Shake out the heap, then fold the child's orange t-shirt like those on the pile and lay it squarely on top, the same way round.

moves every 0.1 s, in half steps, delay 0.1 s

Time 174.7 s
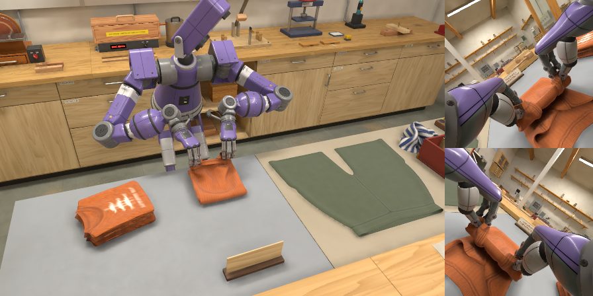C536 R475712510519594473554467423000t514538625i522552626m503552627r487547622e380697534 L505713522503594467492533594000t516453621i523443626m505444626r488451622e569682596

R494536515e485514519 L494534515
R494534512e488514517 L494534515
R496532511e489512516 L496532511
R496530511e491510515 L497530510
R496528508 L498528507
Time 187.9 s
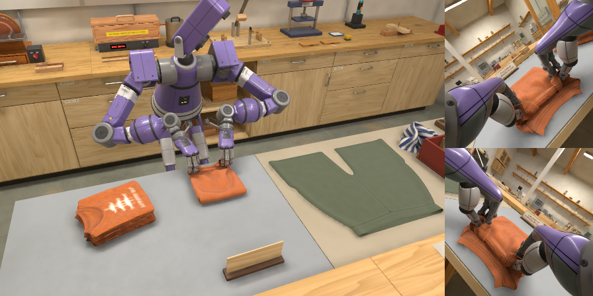C536 R473724515517596476555471422001t514540624i522555627m504556626r487554623e377701539 L504724526502596471492529595000t514453621i519441626m504442626r487445622e568687600

R499500508508500507500t500475501i499521498m500515499r501509498 L496500508511500501500t500527502i501483500m500485500r501490499
R497500510511500507500t500489500i500509499m500506499r501506499 L495498509511500501500t500510500i500494500m500494500r501494499
R495500514511500507500t500498500 L494500512513500500500
R495500516511498507500i500499500 L494502515513500500500t500499500
R495500519512498509500i500499500 L491502517514502502500e500490487
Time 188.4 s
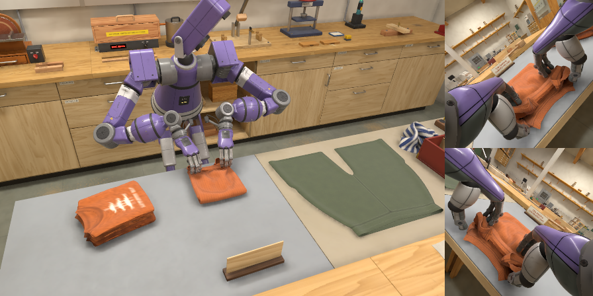C536 R472725518511598484556481419046t515516624i521577625m504577625r488576622e380701537 L503725529502598481492519598046t515484624i521423625m504423625r487424621e568686597

R493500521512500509500 L490500520514502502500
R494502522512500509500 L490500520514500502500
R494502522512498509500 L490502520514500502500
R495502519512498509500 L491502517514502502500
R495502514512500509500 L493502513516502501500
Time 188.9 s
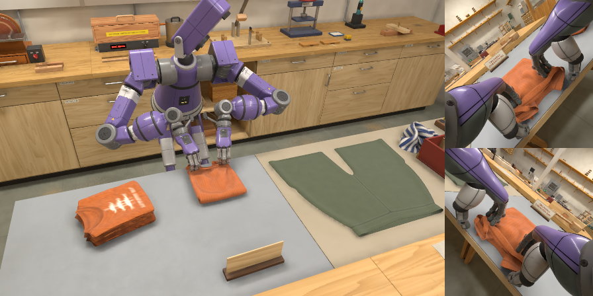C536 R470725525503600496558495419045t515517624i521577625m504577625r488577622e383701536 L500725536500600495493505600045t515483624i521424625m504423625r487423621e567685594

R497500510511500507500e511492489 L495500509514500502500
R499498506508500507500 L496498505511500501500
R501496502506500505500 L500496500508500501500
R500490497505500504500 L502490496507500499500
R501484494504500502500 L502484496
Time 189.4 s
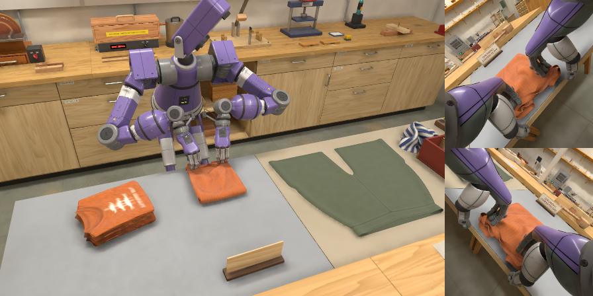C536 R470725527497600504558505419045t515517624i521577625m504577625r488577622e385699533 L499725538499600505493495600045t515483624i521424625m504423625r487423621e566684592

R501480494502500503500 L502480496503500500500
R502478493502498503500 L504478495503500500500
R503478490 L505478491
R501480489500500500500 L506478488
R503480488499502498500 L507478487497500500500
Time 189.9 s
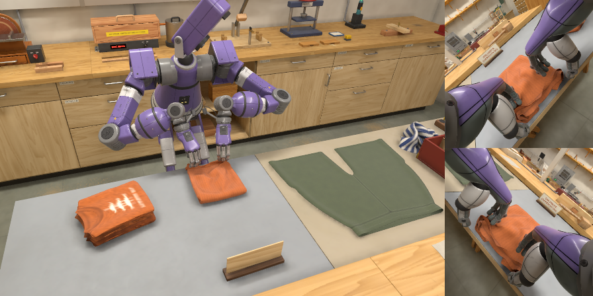C536 R470719525495600506559508419045t515517624i521577625m504577625r488577622e388697530 L500719536499600508493492599045t515483624i521424625m504423625r487423621e566680589

R505480484 L509480485
R507478479499500498500 L509480483497500500500
R506478478496500498500 L511480479
R506478475 L512478476497500500500e502482493
R506480475499500498500 L512478476e506480495
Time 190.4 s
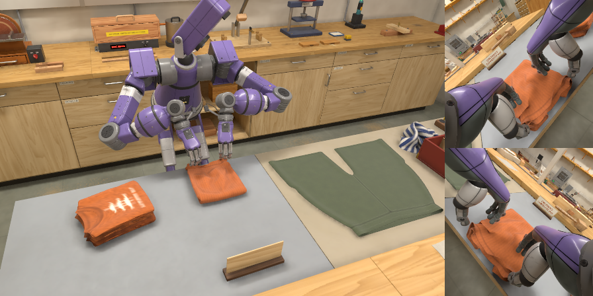C536 R471714520496600505558506419045t515517624i521577625m504577625r488577622e389695528 L502714532500600506493494600045t515483624i521424625m504423625r487423621e567678588

R503488485 L509488485
R501496494
hold
hold
hold
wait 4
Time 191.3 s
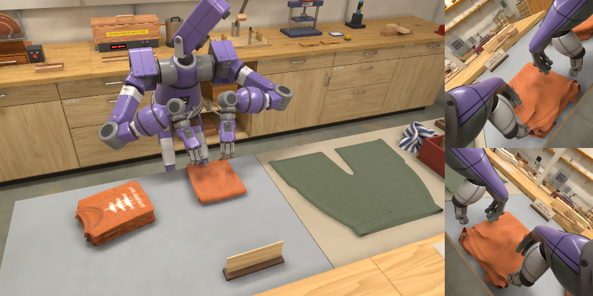C536 R472711517497600504558505419045t515517624i521577625m504577625r488577622e390693527 L504711528500600505493495600045t515483624i521424625m504423625r487423621e567675587

B497500500
B488500500
L498498501 B477500500
B475500500
B484500500
hold
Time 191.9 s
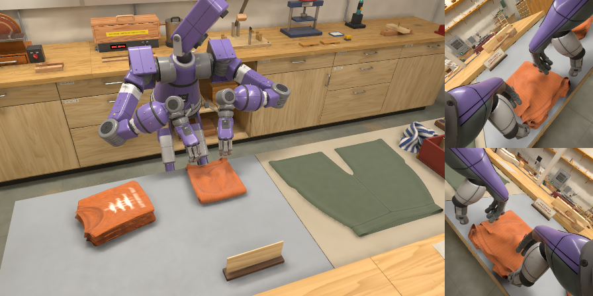C536 R469711524497600504558505419045t515517624i521577625m504577625r488577622e388693534 L501711536500600505493495600045t515483624i521424625m504423625r487423621e565675594

hold
R502502496500500500500
hold
hold
hold
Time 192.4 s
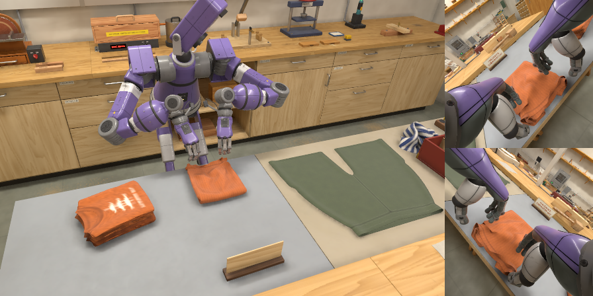C536 R469711525497600504558505419045t515517624i521577625m504577625r488577622e387693535 L501711537500600505493495600045t515483624i521424625m504423625r487423621e565675595

R499508498499500498500t500502500i500499500m500499500r500498500 L502508499497500500500t500498500i500502500m500501500r500501500
R497516500495502496500t500504500i500498500 L500516500494498499500t500496500r500502500
R497524500494502495500t500512498i500493499m500497499 L501524502492498499500t501488498i500507499m500503499
R499528498494502495500t500502500i500499500m500499500 L501528502492498499500t500498500i500501500m500501500
R499530498491502495500t499498500m500499500 L500530500490498500500t500502500m500501500
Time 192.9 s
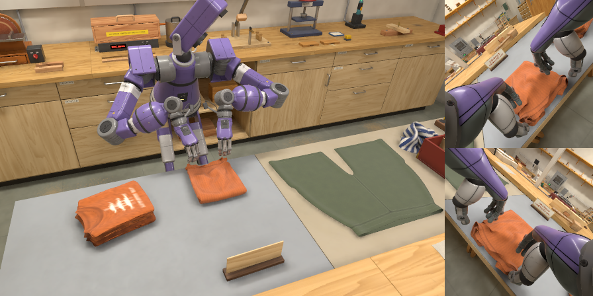C536 R469715525500600500558500418034t516524623i521572625m504575625r488575622e384695538 L501715536500600501492499600034t516476623i521428625m504425625r487424621e565678598

R497530500491502495500 L500532500489498499500t499505501m500500501
R497532500491502495500 L501532502489498499500
R498532497489504493500 L503532500489496499500
R499530498492504493500 L502530499489496499500
R497528500492502493500 L500528500490498500500
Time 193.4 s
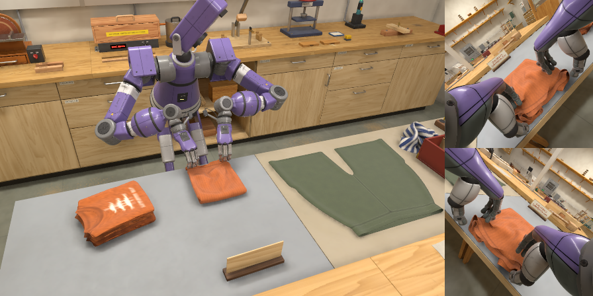C536 R468723524505600492556491417040t515520624i521574625m504575625r488575622e380699542 L502723536501600492490508599040t515480624i521426625m504425625r487425621e565683602

R496526498494502495500 L500526500492498499500
R497520500495502496500 L500520500492498499500
R500512500 L500512500
hold
hold
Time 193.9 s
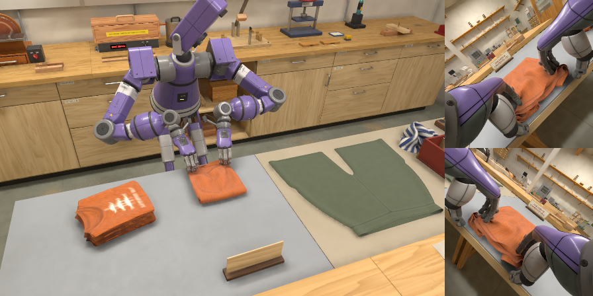C536 R468728524508599487554485417040t515520624i521574625m504575625r488575622e377702547 L502728536502599484488516598040t515480624i521426625m504425625r487425621e564687605

hold
Rt500502500i500498500m500498500r500497500 L502500499t500497500i500503500m500503500r500502500
R500500497t500504500i500495500m500496500r500495500 Lt500495500i500505500m500505500r500505500
R502500496r500495500 L500500497t500495500m500505500
Rt500503500i500495500m500496500r500495500 L500500497t500496500i500505500m500505500r500504500
R502500499t500503500i500495500m500496500r500495500 L500500497t500496500i500505500m500505500r500504500
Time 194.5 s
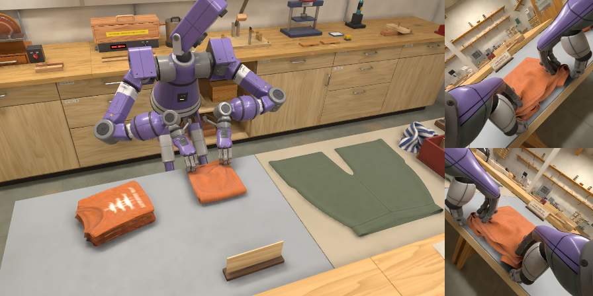C536 R468728523508599487554485417032t515524624i521569625m504571625r488569622e377702546 L502728535502599484488516598029t515475624i521431625m504431625r487430621e564687605

R502500499i500495500m500496500r500494500 L500500497i500505500m500505500r500504500
Rt500503500i500495500m500496500r500494500 Lt500496500i500505500m500506500r500504500
Rt500503500i500495500m500496500r500494500 Lt500496500i500505500m500506500r500504500
Rt500503500i500495500m500496500r500494500 Lt500496500i500505500m500506500r500504500
Rt500504500i500495500m500496500r500494500 Lt500496500i500505500m500506500r500504500
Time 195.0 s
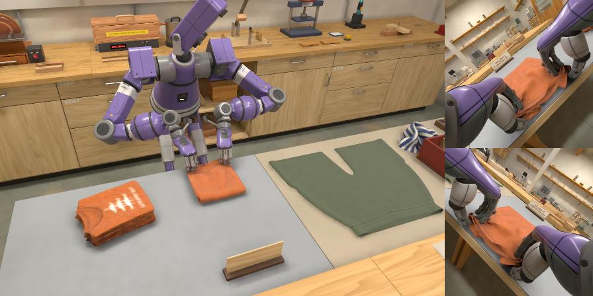C536 R468728523508599487554485417022t515527624i521563625m504565625r488561622e377702546 L502728535502599484488516598017t515470624i521438626m504438626r487435621e564687605

Rt500504500i500495500m500496500r500494500 Lt500496500i500506500m500506500r500504500
Ri500494500m500496501r500494499 Lt500496500i500506500m500506499r500504500
Rt500504501i500494500m500496501r500494499 Lt500496500i500506500m500507499r500505500
Rt500504500i500494499m500496500r500494500 Lt500496500i500507499m500506499r500505500
Rt500505500i500493499m500495500r500495500 Lt500495500i500507499m500505500r500505500
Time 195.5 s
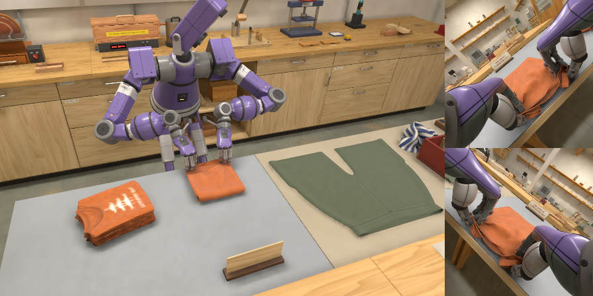C536 R468728523508599487554485417009t515532625i521555626m504558625r488552622e377702546 L502728535502599484488516598003t516465625i521447626m504447625r487443621e564687605

Rt500507500i500493499m500495500r500495500 Lt499494500i500507498m500505500r500505500
Rm500495500 Lt500493499m500506499r500505500
Rt500508499i500494498m500494499 Lt500489497i499507498m501504498r500507500
Rt500505498m500494499 Lt503472488i498517493m501509495
Ri499497499m500494499 Lt505458477i496526487m502513492
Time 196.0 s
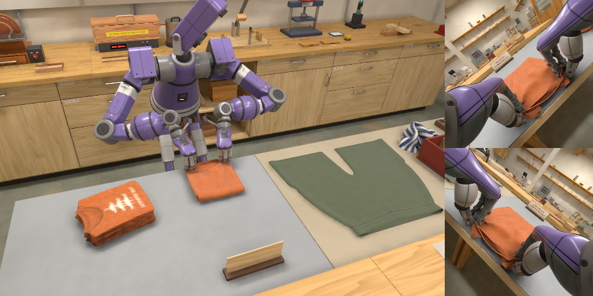C536 R468728523508599487554485417003t515534626i522551626m504552626r488547622e377702546 L502728535502599484488516598000t515463625i520448626m504450626r487452622e564687605

Rt500506498i499498499m500496499 Lt507454473i497529485m501514492
Rt502523493i498489496m501495497
Rt505538483i498480490m501491494
Rt507548473i497473485m501487492 Lt506454472i496529484m501514492
Rm501487492
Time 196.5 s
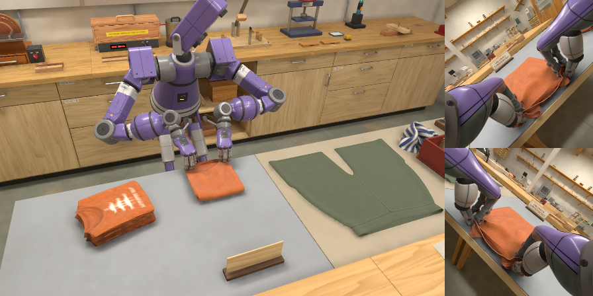C536 R468728523508599487554485417001t515536625i521551626m504552626r488547622e377702546 L502728535502599484488516598000t516463625i522449626m505452625r487453622e564687605

hold
Li496529484
Ri496472485m499485492
Rt506546473 Lt506454473
hold
Rt506547473
R500496497 L500496497
R501486494 L502486496e504486492
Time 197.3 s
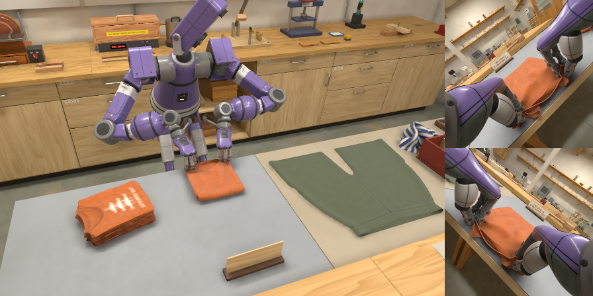C536 R468728523508599487554485417000t515537625i522552626m505553626r488547622e377701546 L502728535502599484488516598000t516463625i522449626m503453625r487453622e564687604

R504478492m500484492 L504478492
R504472489i496470484 L504472489
R504470489499500498500m500485492e505484484 L503470488
R503470488496500498500 L505470486497500500500
R503470485496500498500 L506470485
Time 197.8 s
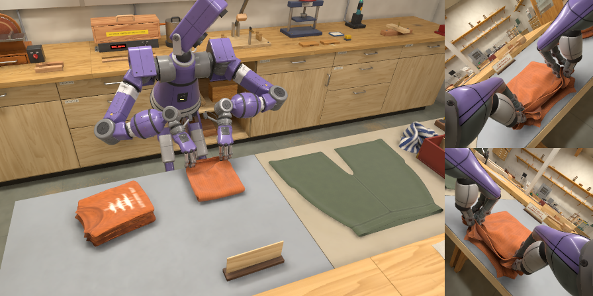C536 R469721521509599487554484417000t515539625i522552626m505551626r488547622e379699543 L502721532502599484488516598000t516462625i522449626m503453625r487453622e565684602

R506472485496500498500 L506470485494500499500
R506474485496500498500 L506474485
R506476485496500498500 L506478485497500500500
R506480485 L505480486497500500500
R505484486498500497500 L503484488
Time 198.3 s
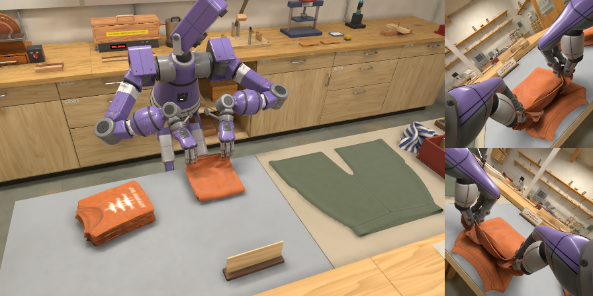C536 R471714516511598483553480418000t515539625i522552626m504551626r488547622e381696540 L504714528502598481488520597000t516462625i522449626m503453625r487453622e565680600

R502492493 L502490493497502500500
hold
hold
R500500500
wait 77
R500496497 L502498499
